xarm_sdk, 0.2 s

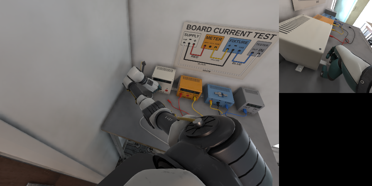R 447 -522 43, 16 -33 -93, -88 -47 1, 15, tips 16 26 107, 17 68 108, 7 43 70, -10 42 60, -22 40 55. Base. Head -40 49. Camera 54 -55 685, 50 -42 -75, -64 -77 0
arm.set_servo_cartesian([447.3, -521.7, 43.1, 179.3, -21.4, -62.0])
arm.set_gripper_position(135)
arm.move_thumb(16.2, 25.7, 107.0)
arm.move_index(17.0, 68.5, 107.9)
arm.move_middle(6.6, 43.5, 69.9)
arm.move_ring(-10.1, 42.0, 60.2)
arm.move_little(-21.7, 40.4, 54.7)
base.move(0.0, 0.0, 0.0)
head.move(-40.0, 48.6)

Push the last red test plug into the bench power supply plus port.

arm.set_servo_cartesian([430.8, -520.2, 64.3, 179.4, -21.0, -54.2])
arm.set_gripper_position(127)
arm.move_thumb(17.0, 26.8, 106.2)
arm.move_index(16.8, 67.8, 107.7)
arm.move_middle(6.6, 43.5, 73.8)
arm.move_ring(-10.1, 40.3, 64.7)
arm.move_little(-20.6, 38.6, 57.1)
base.move(0.1, -0.1, 0.0)
